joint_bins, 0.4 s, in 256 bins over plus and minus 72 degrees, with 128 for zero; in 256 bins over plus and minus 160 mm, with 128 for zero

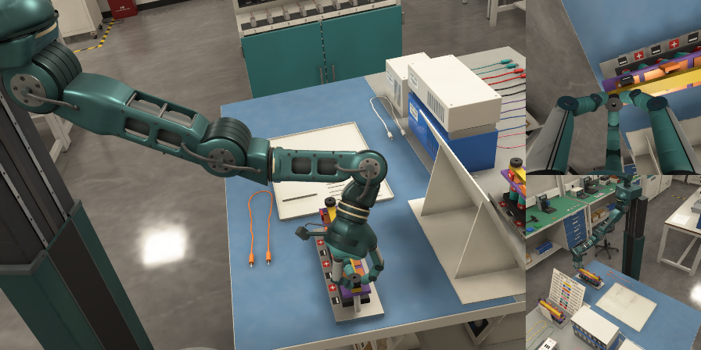R joints -2 53 30 -32 -106 -56, 586 -36 118, 0 0 -100, 56 83 0, 20, tips 0 -17 151, 16 9 152, -17 10 151. Torso joints 784. Base. Camera 644 -725 880, -23 79 -57, 97 16 -18

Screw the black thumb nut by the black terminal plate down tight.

128 127 130 128 127 127 42 128 106 140 156 145 148 102 144 146 128 128 128 128
